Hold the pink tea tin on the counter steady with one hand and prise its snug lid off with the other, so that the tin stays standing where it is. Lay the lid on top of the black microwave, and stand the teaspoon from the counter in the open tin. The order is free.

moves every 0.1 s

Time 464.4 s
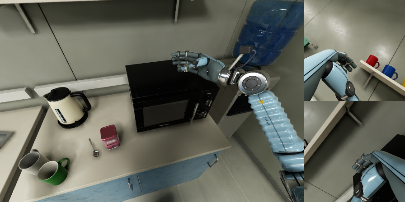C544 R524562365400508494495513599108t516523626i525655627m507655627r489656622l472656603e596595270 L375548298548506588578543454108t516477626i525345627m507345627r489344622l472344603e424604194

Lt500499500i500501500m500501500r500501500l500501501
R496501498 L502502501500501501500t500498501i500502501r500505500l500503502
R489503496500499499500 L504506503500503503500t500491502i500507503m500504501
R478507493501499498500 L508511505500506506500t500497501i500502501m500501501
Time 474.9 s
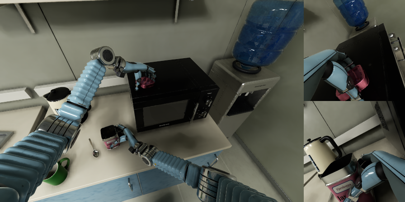C544 R446662340410537477475499597076t516543628i525635627m507636627r489637623l473633606e546610275 L490602383507599492425499434084t515461628i524360628m506360627r488361623l473362606e434584300

L501509499
hold
L500504499
Li500517502
Lt500488501i500513502m500508501r501504500
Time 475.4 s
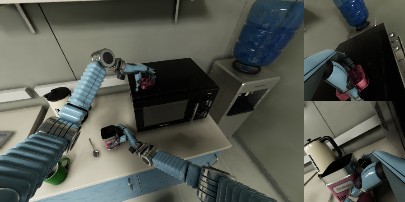C544 R446662340410537477475499597076t516543628i525635627m507636627r489637623l473633606e546610275 L490603384507599493425501434084t515461628i525360628m506360627r488361623l473362606e434585299

Lt500496501i500504501m500503501r500501500
Lt500501501i500499500m500499500r500499500l500499500
Lt500502501i500497500m500497500r500497500l500496500
Lt500503500i500495500m500494500r500495500l500494500
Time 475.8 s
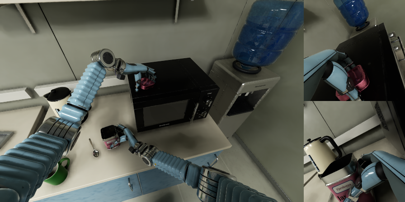C544 R446662340410537477475499597076t516543628i525635627m507636627r489637623l473633606e546610275 L490603384507599493425501434088t515463629i525359628m506359627r488360622l472361606e434586299

Lt500513497i500486499m500485500r500486500l499482495
Rt501517501i498482501 L500504500t501518495i500489499m500484500l500488498
Lt501520495m500486500l500491497
Lt501507499i500499500m500492500l501502503
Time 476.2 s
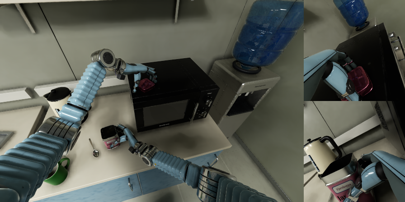C544 R446662340410537477475499597075t516544628i525635628m507636627r489637623l473633606e546610275 L490604384507599493425501434108t516480625i525346627m506344626r488346623l472345603e434585299

Lt500496501l501503503
Lt500493502m500499501l500501501
Lm500501501
Lt500498500m500502501
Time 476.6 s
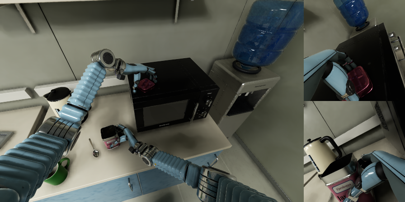C544 R446662340410537477475499597075t516544629i525635628m506636627r489637623l473633606e546610275 L490604384507599493425501434108t516476627i525346627m506341626r488346623l472346605e434586299

Lm500504501
Li500502500
L500503499t500498501i500503501m500506501
Lt500496501i500504501m500506501
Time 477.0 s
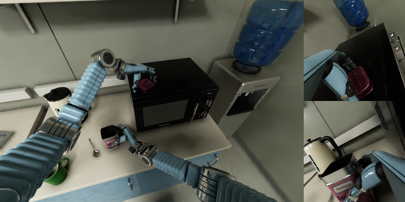C544 R446662340410537477475499597075t517544629i525635628m506636627r489637623l473633606e546610275 L490604384508599493425501434108t516475627i525348628m506343626r488346623l472345604e434586299

L499500499t500497501i500501501
L499497499t500499500
L500494499
L500490500t500503499i500498499m500500501
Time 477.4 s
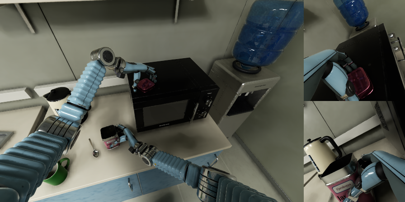C544 R446662340410537477475499597075t517544629i525635628m506636627r489637623l473633606e546610275 L490602383507599492425500434108t516473627i525349628m506347627r488346623l472345604e434585300

L500484500i500498499m500499500
L500481500e502493505
L500483500e503494504
L500487500
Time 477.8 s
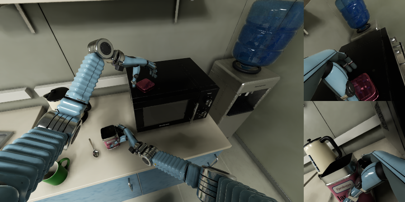C544 R446662340410537477475499597075t517544629i525635628m506636627r489637623l473633606e546610275 L490595383507599492425500434108t516475626i525347627m506346627r488346623l472345604e434582302

L500493499
hold
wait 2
Lm500502500
Lt500501500i497499500m499518503r500510502l500502501
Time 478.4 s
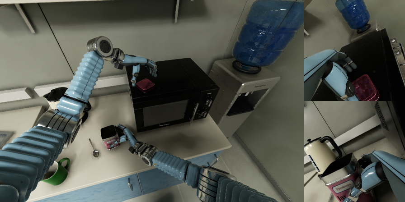C544 R446662340410537477475499597075t517544629i525635628m506636627r489637623l473633606e546610275 L490594383507599492425500434108t516475626i525347627m506348627r488346623l472346604e434581302

Li494498500m499550493r499543501l501521512
Lt500502500i493498500m500575467r500575480l506565510
Li494499500m501562459r502575455l509587479
Lm502532468r502547451l506568448
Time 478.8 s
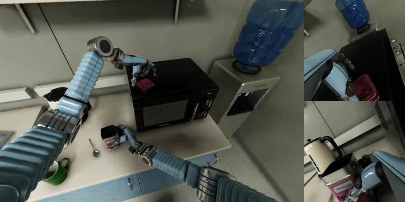C544 R446662340410537477475499597075t517544629i525635628m506636627r489637623l473633606e546610275 L490594383507599492425500434076t516478627i517345627m506425594r489429593l479426603e434581302

Lm501509486l503530453
Lm501504491l500505477
Lm500502494l501499494
Lr500500498l501499495
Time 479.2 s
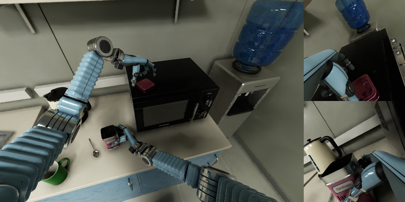C544 R446663340410537477475499597075t517544629i525635628m506636627r489637623l473633606e546610275 L490594383507599492425500434072t516477627i516345627m507431582r490437573l479440566e434581302

Rt499516500m500489500
L496499499t500493501i500512500
L489499495500499499500t500491502
L479499491t500489500i500512500
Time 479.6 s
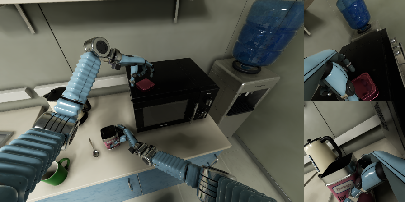C544 R446662340410537477475499597075t516544628i525635628m506636627r489637623l473633606e546610275 L487593382508599492426500433060t516470628i516356627m507431582r490437571l479439563e432582301

L468498486499498498500t500490500i500512500
L461498483499498497500t500488499i500512500
L455500480499498497500t500492500i500512500
L453501479498498497500i500512500
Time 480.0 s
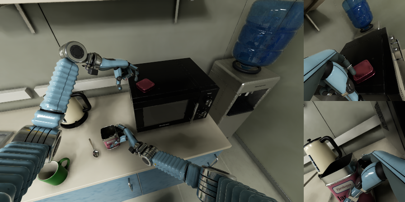C544 R446662340410537477475499597075t516544628i525635628m506636627r489637623l473633606e546610275 L469593374512599492428503431043t516460630i516370627m507431582r490437571l479439563e422586293

L452503478498498497500i500512500
L453506478498497497500t500496498i500512500
L453509477498497498500t500492500i500512500
L454512477498498498500t500488500i500512500
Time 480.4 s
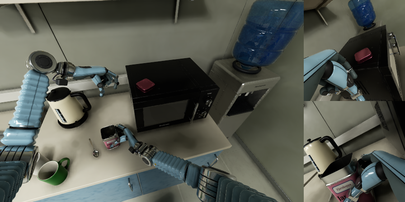C544 R446662340410537477475499597075t516544628i525635628m506636627r489637623l473633606e546610275 L448596363516598490431504428029t517453628i516386627m507431582r490437571l479439563e410590281

L456516477498499497500t500488500i500505500
L458520477498499497500t500488499i500505500e487509472
L460524477498498498500t499488499e490510472
L464529477498498499500t499488499
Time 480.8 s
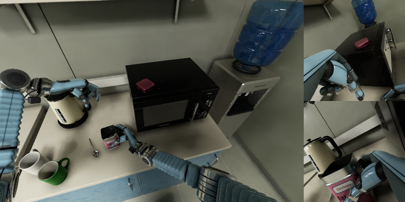C544 R446662340410537477475499597075t516544628i525635628m506636627r489637623l473633606e546610275 L430605352521597489433506426012t517439627i516391627m507430582r490437571l479439563e404594268

L467534478498499499500t499489501
L471538480498500499500t499493501
L476541482498500499500t499498499i500504500m500501497r500500498l501500497
L482545483498500500500t499502500i500501500m500500499r500500501l501500499
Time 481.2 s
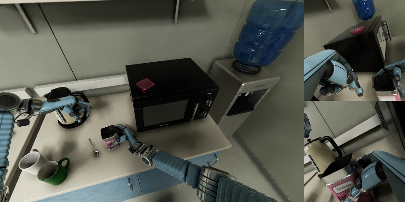C544 R446662340410537477475499597075t516544628i525635628m506636627r489637623l473633606e546610275 L419623343523596487434505425004t517433628i516393627m507430581r490437570l479439562e402598257

L487547484498500500500t499498499r500500501l501500500
L491548486498500500500
L495549488498501501500
L499548489
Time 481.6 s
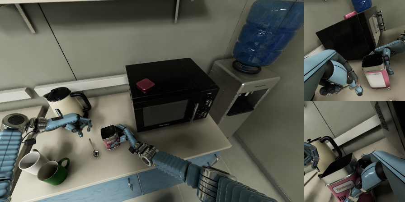C544 R446662340410537477475499597075t516544628i525635628m506636627r489637623l473633606e546610275 L415645337523596484433504426003t518431627i516392627m507431582r491437572l479439563e405602252

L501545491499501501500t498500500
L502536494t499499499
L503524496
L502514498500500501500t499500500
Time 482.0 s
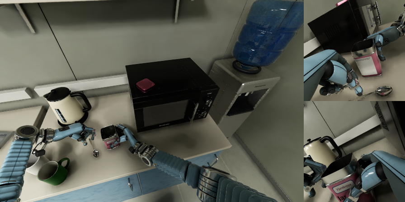C544 R446662340410537477475499597075t516544628i525635628m506636627r489637623l473633606e546610275 L416658334523596483433503426003t517431627i516392627m507430581r491437572l479439563e409605252

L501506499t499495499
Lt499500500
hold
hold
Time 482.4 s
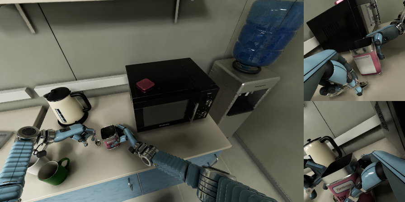C544 R446662340410537477475499597075t516544628i525635628m507636627r489637623l473633606e546610275 L416660334522596483432503426003t517431627i516392627m507430581r491437572l479439563e409605252

hold
L500502505
Rt501516501m499488501 L499506511500501500500
L499511519
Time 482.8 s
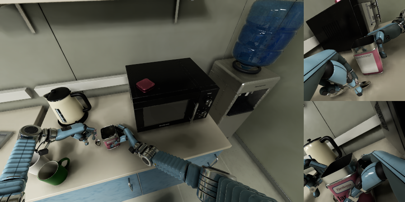C544 R446662340410537477475499597075t516544629i525635628m506636628r489637623l473633606e546610275 L416662338522596483432503427003t517431627i516392627m507430581r491437572l479439563e409604255

L499515523
R500501499 L499519517500501501500
L500520508
L500515502
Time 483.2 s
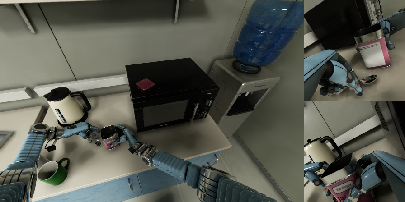C544 R446662340410537477475499597074t516544629i524634628m506636628r489636623l473633606e546610274 L416670344522596482431502428003t517431627i516392627m507430581r491437572l479439563e411600269

L500510500
L500505500
hold
Lt499498501i500502500
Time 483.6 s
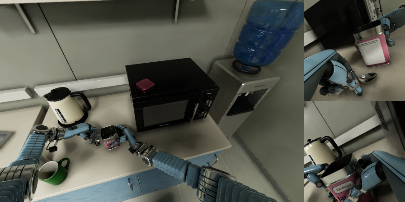C544 R446662340410537477475499597074t516544629i524634628m506636628r489636623l473633606e546610275 L416671344521596483431502428003t517431627i517393627m507430581r491437572l479439563e412599271

Lt499496500i500504500m501501497r500500497l501500497
Lt499494499i501507499m501501496r500501496
L501502499t498501500i499499500m501500500r500500501l501500500
Ri499482500r501494501 Lt497503498
